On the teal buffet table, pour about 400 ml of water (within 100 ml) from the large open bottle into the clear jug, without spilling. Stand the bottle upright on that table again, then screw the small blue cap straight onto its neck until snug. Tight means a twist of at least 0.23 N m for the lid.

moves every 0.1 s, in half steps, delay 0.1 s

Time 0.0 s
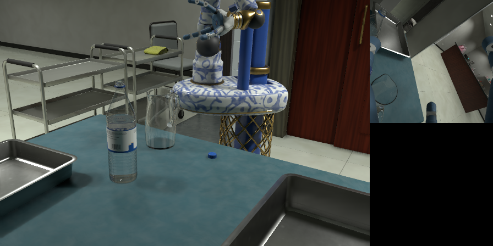C520 R509536595409506459460461583142t500418647i571541647m429541647e530486677

hold
R499510492500500496500
R498524478501502488500
R495544459504504480500
R493560445504504472500
R489574437505504466500
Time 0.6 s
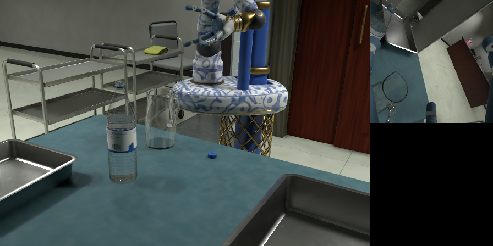C520 R508543589409517461458464583142t500418647i571541647m429541647e529487671

R490582431503504464500
R488588427501504466500
R486594425499506468500
R480596426492506475500
R476596430487504485500
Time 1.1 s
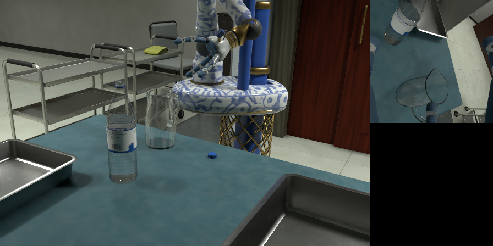C520 R505568569416544467454477586142t500418647i571541647m429541647e521496651

R470594433484504497500
R459596434479506508500
R453596436477506516500
R451594440476504522500
R450588446476504526500
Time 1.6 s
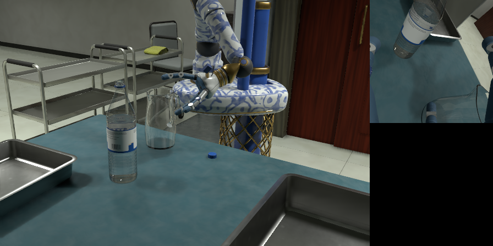C520 R494593551413534466460491591142t500418647i571541647m429541647e518516628

R450584448478504528500
R452574452480504528500
R457564458484504525500
R467550467486502519500
R474536476491502515500
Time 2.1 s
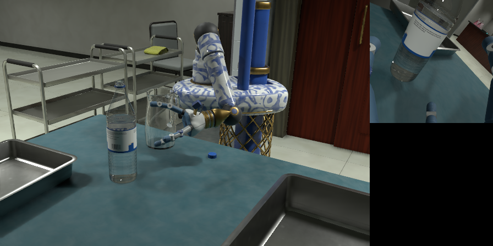C520 R482613538406507467467498594142t500418647i571541647m429541647e522547612

R483522485495500512500
hold
hold
hold
R498500498
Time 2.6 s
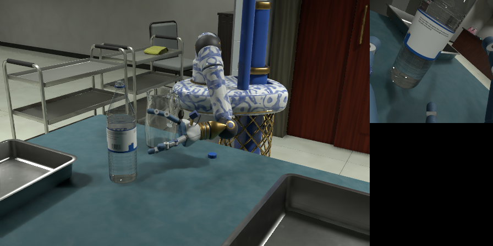C520 R479617536405500468468499595142t500418647i571541647m429541647e523558610

R481500490
R459500485
R438500479
R424502474
R420500471498500500500
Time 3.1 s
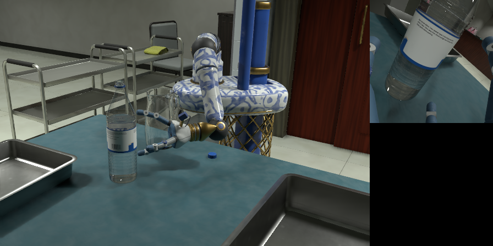C520 R469617532405500468468499595142t500418647i571541647m429541647e520561610

R420498471t500503500i498499500m502499500
R428500476t500504501i495497502m505497502
R441500481t500511504i485492505m515492505
R455498486t500503499i497498499m503498499
R471500490
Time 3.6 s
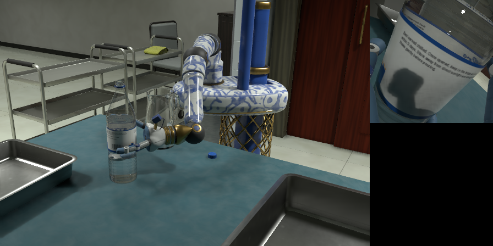C520 R450617525405500468468500595130t500426649i562536650m438536650e512569611

R484500495t500499498i503501497m492504497
Rt500502501i496497501m504498501
Rt500515503i480488503m521488503
Rt500518503i478487503m525485503
Rt500523501i471483500m529482500
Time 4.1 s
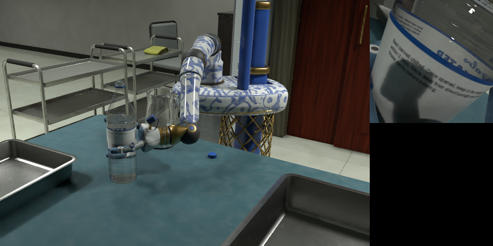C520 R447617524405500468468500595112t500433649i554532649m446532649e511571611

Rt500523500i473482498m526483498
Rt500523499i478482496m522483496
Rt500525497i484482495m516483495
Ri489482496m511483496
Rt500522498i492482497m508484497
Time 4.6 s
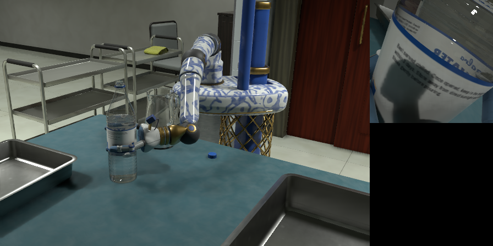C520 R447617524405500468468500595077t500443647i533525647m467524647e511572611

R502498500i494482498m506484498
R502490500m505483498
R504478500i495482498m504483498
R506460501
R506444502i498481498m505485498
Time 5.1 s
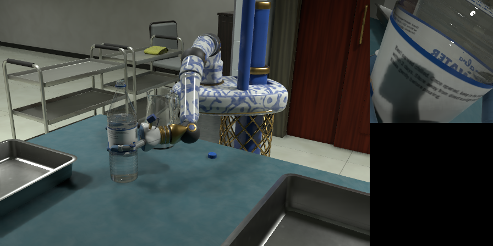C520 R448615524405499468468499595077t500441646i532523646m465522647e511570611

R510430505
R515424507498500496500i500481498m504485498
R525420510496498496500
R533424515496496496500i501480498m503485499
R546436520493494493500
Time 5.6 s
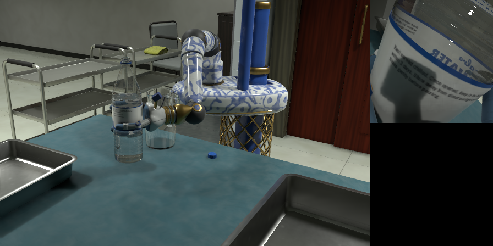C520 R452598526406499466466500594077t500440646i533522646m465521646e510553613

R556450523491492491500i502480498m501485499
R570464528487490491500
R582474533483488489500i503480498
R591484538481484486500m501484498
R595488540481482486500
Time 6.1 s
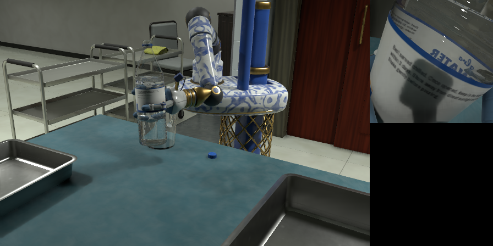C520 R470589533410501456456513589078t500440646i534521646m464521647e514534618

R593494538481484486500i503481498m500483498
R591496538481484486500
R587496539479484484500
R581496539479484484500
R565500538479486484500
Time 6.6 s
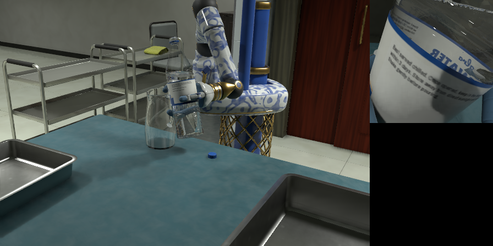C520 R495588543419501441445533576078t500440646i534521646m464521646e520524622

R549502534477490482500
R525506532478494480500
R507508531478496478500
R493510530478498478500
R486510529478500478500
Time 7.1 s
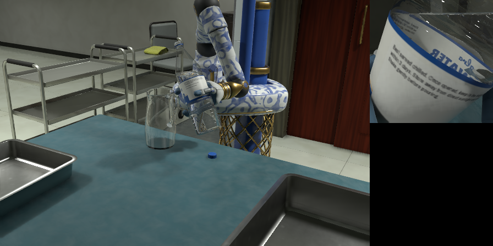C520 R504591551425499434445556562078t500440646i534521646m464521646e521522624

R482508525480502478500
R484506523482502480500
R486504519485500485500
R491500513491500489500
R493498507
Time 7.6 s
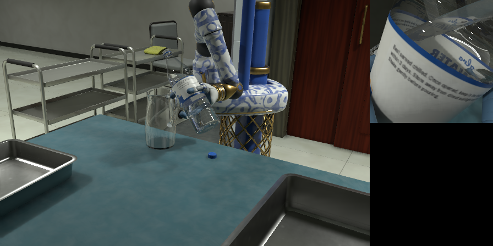C520 R500594557425499434454573551079t500440646i534522646m464521646e517523623

R498496502498500496500
R500494500500500496500
R500494502501502494500
hold
hold
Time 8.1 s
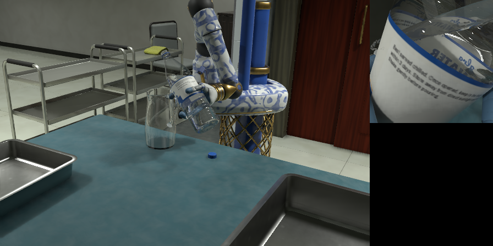C520 R499594558424500435456575550079t500440646i534522646m464521646e516523624

hold
hold
R502494502
hold
R502492502500498496500
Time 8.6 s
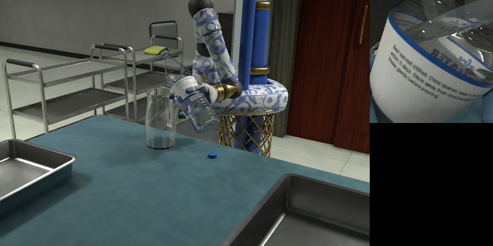C520 R499594557424500435456575550079t500440646i534522646m464521646e516523624

hold
R500494502
hold
hold
Ri504481498m501482498
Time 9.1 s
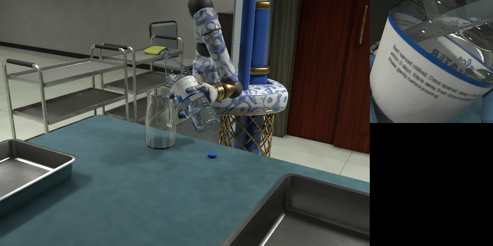C520 R499594557425500434456575550079t500440646i534522646m464521646e516523624

hold
hold
R502498498497500494500
R504502494493500489500
R509508489489502487500
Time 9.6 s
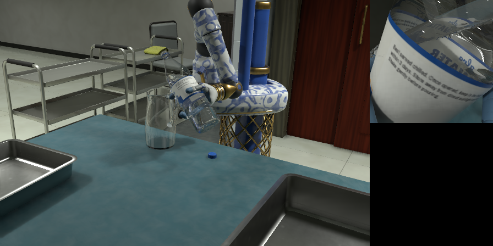C520 R499594557425500434457576549079t500440646i534522646m464521646e516523624

R511512487485502483500
R513516487482500480500
R513514489480500480500
R513516489482500480500
R511514489482498480500
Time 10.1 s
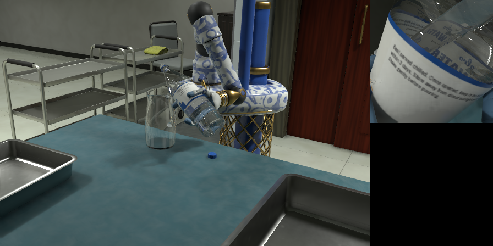C520 R502599553424500435469588536079t500440646i535522646m464521646e515529620

R509498489482498480500
R509482493483500483500
R506476495485500485500
R504478496489500487500
R502480498491500489500
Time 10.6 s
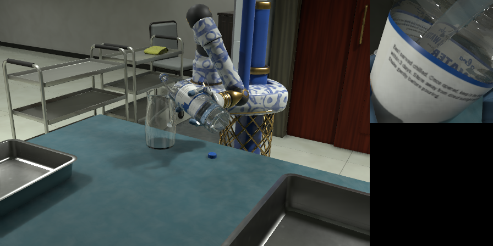C520 R505598551425500434482596521079t500440646i535522646m465521646e514532619

R502482500491500489500t500540493i472482488m529482488
R502482500491500489500
R502482498491500489500
R502484500493500491500t500536493i481480492m519479492
R502486500495500492500
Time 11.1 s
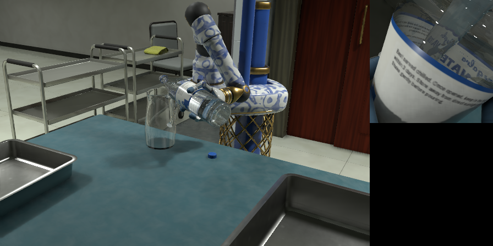C520 R505595550425500434489599512062t500448645i521523641m478525641e513530620

hold
hold
R502492502
R502492502500500496500
R500492502
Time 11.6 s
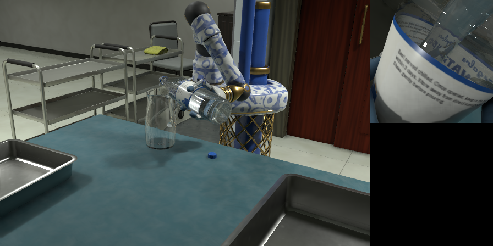C520 R506594550425500434491599510061t500449645i520524641m478525641e513529621

hold
R500492502500500498500
hold
R502494502500500496500
hold
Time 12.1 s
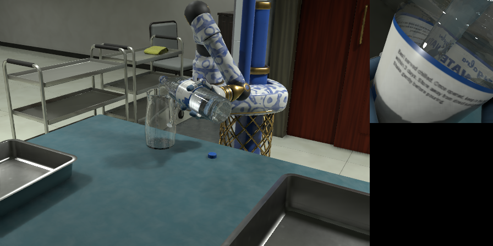C520 R505593550425500434492599509061t500449645i520524641m478525641e513529621

R500494500
R500494500500500498500
R500494502
R500492502500500496500
hold
